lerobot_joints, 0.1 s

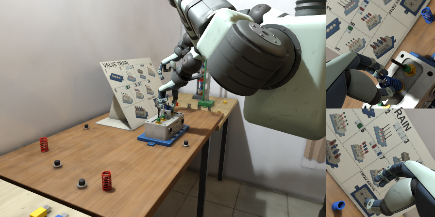R joints 120 23 46 69 31 -23 -59, 662 -153 190, 0 1 -100, 86 52 0, 34, tips 12 16 104, 20 63 105, 5 63 105, -8 34 55. L joints 126 -13 51 97 59 2 30, 506 -18 106, 0 0 -100, -97 -26 0, 21, tips 12 -23 104, 20 -57 105, 5 -56 105, -8 -34 52. Torso joints 714. Base. Camera -137 584 350, 72 -64 -27, -66 -75 3
{"right_j1.pos": 120.4, "right_j2.pos": 22.8, "right_j3.pos": 46.2, "right_j4.pos": 68.5, "right_j5.pos": 30.9, "right_j6.pos": -23.3, "right_j7.pos": -58.9, "right_grip.pos": 42, "right_thumb_x.pos": 12.0, "right_thumb_y.pos": 16.0, "right_thumb_z.pos": 104.2, "right_index_x.pos": 20.0, "right_index_y.pos": 62.9, "right_index_z.pos": 105.2, "right_middle_x.pos": 5.1, "right_middle_y.pos": 62.9, "right_middle_z.pos": 104.9, "right_ring_x.pos": -8.0, "right_ring_y.pos": 33.6, "right_ring_z.pos": 55.3, "left_j1.pos": 126.2, "left_j2.pos": -12.7, "left_j3.pos": 50.5, "left_j4.pos": 97.1, "left_j5.pos": 59.4, "left_j6.pos": 1.9, "left_j7.pos": 30.5, "left_grip.pos": 26, "left_thumb_x.pos": 12.4, "left_thumb_y.pos": -22.5, "left_thumb_z.pos": 104.0, "left_index_x.pos": 19.7, "left_index_y.pos": -56.6, "left_index_z.pos": 105.3, "left_middle_x.pos": 4.7, "left_middle_y.pos": -56.3, "left_middle_z.pos": 104.8, "left_ring_x.pos": -8.3, "left_ring_y.pos": -34.2, "left_ring_z.pos": 51.5, "t1.pos": 713.9, "forward.pos": 0.0, "left.pos": 0.0, "turn_left.pos": 0.0}

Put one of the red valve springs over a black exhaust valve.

{"right_j1.pos": 120.5, "right_j2.pos": 22.8, "right_j3.pos": 46.2, "right_j4.pos": 68.5, "right_j5.pos": 30.9, "right_j6.pos": -23.3, "right_j7.pos": -58.9, "right_grip.pos": 42, "right_thumb_x.pos": 12.2, "right_thumb_y.pos": 16.5, "right_thumb_z.pos": 104.4, "right_index_x.pos": 20.0, "right_index_y.pos": 62.9, "right_index_z.pos": 105.1, "right_middle_x.pos": 5.0, "right_middle_y.pos": 62.9, "right_middle_z.pos": 104.9, "right_ring_x.pos": -8.0, "right_ring_y.pos": 33.6, "right_ring_z.pos": 55.4, "left_j1.pos": 126.2, "left_j2.pos": -12.7, "left_j3.pos": 50.5, "left_j4.pos": 97.1, "left_j5.pos": 59.4, "left_j6.pos": 1.9, "left_j7.pos": 30.5, "left_grip.pos": 33, "left_thumb_x.pos": 12.4, "left_thumb_y.pos": -19.7, "left_thumb_z.pos": 104.0, "left_index_x.pos": 19.7, "left_index_y.pos": -58.9, "left_index_z.pos": 105.3, "left_middle_x.pos": 4.7, "left_middle_y.pos": -58.7, "left_middle_z.pos": 104.7, "left_ring_x.pos": -8.3, "left_ring_y.pos": -34.2, "left_ring_z.pos": 51.8, "t1.pos": 713.9, "forward.pos": 0.0, "left.pos": 0.0, "turn_left.pos": 0.0}
